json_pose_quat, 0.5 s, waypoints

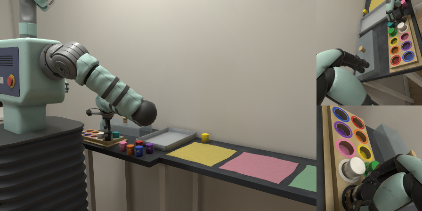R 328 -51 53, 0 0 -100, 68 74 0, 27, tips 13 19 105, 17 58 105, 3 59 105. L 301 312 233, 0 0 -100, -58 82 0, 81, tips 13 10 103, 18 -89 104, 3 -90 105. Base. Camera -512 -1113 429, 74 65 -18, 66 -75 -2
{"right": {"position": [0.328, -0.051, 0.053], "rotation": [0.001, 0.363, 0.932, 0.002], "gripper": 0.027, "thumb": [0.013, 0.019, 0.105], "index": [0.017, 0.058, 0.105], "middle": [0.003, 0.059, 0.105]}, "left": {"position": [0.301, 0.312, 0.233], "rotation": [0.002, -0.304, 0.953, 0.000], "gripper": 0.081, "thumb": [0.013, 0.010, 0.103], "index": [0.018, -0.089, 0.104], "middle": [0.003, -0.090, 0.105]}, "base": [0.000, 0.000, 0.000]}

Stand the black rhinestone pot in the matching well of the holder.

{"right": {"position": [0.329, -0.052, 0.042], "gripper": 0.012, "thumb": [0.013, 0.029, 0.102], "index": [0.017, 0.052, 0.104], "middle": [0.004, 0.054, 0.104]}}
